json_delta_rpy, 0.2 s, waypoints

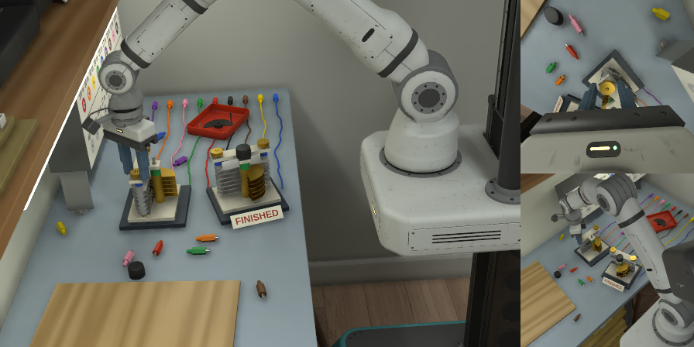R 647 -29 136, 0 0 -100, 77 -63 0, 38. Base. Camera 374 1312 924, 1 -85 -52, -100 3 -6

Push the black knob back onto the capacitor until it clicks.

{"arm": {"position": {"x": 0.1, "y": 0.0, "z": 2.4}, "rotation": {"roll": 0.0, "pitch": 0.0, "yaw": -0.2}}}
